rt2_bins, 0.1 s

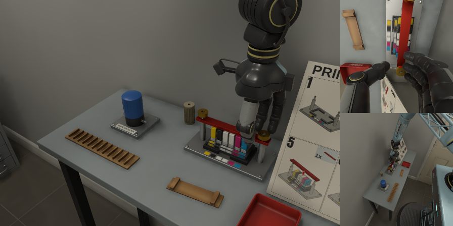R 534 -501 114, 1 -1 -100, 99 -12 1, 29, tips 0 -28 176, 30 25 178, 0 25 178, -30 33 179. Camera -23 -605 536, 71 42 -56, 47 -88 -6

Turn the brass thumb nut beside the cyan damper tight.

0 132 126 127 128 127 138 207 128 128 128 128 128 128 128 128 128 128 127 128
